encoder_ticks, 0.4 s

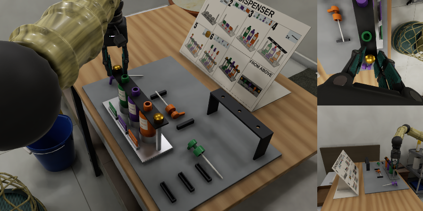R joints 117 26 72 104 -67 -80 -7, 684 21 153, 0 0 -100, -98 19 0, 34. Torso joints 515. Camera 592 -684 653, 22 69 -69, 95 -30 0
3383,2346,2870,3230,1282,1136,1965,34,515

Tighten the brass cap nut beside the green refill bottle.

3369,2350,2885,3229,1275,1126,1805,11,515
